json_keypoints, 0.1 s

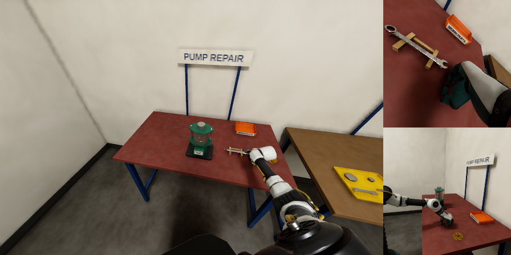R 426 -640 0, 0 0 -100, 78 -63 0, 10, tips 18 29 107, 18 65 108, 6 43 74, -10 41 65, -21 39 59. Base. Camera 72 -39 733, 73 -30 -62, -38 -92 0
{"arm": {"points": [426.7, -640.5, 119.9, 414.6, -631.0, 0.0, 437.7, -649.7, -0.1], "thumb": [17.9, 29.4, 106.5], "index": [17.5, 64.8, 107.6], "middle": [6.3, 43.4, 74.1], "ring": [-9.9, 41.0, 65.1], "little": [-21.3, 39.3, 59.1]}, "base": [0.0, 0.0, 0.000]}

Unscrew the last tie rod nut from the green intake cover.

{"arm": {"points": [432.6, -632.3, 157.8, 420.1, -623.8, 37.8, 443.1, -642.0, 37.7], "thumb": [17.8, 29.5, 106.5], "index": [17.2, 64.5, 107.5], "middle": [6.3, 43.4, 74.3], "ring": [-9.9, 40.3, 65.5], "little": [-20.9, 39.4, 59.6]}, "base": [0.0, 0.1, 0.000]}
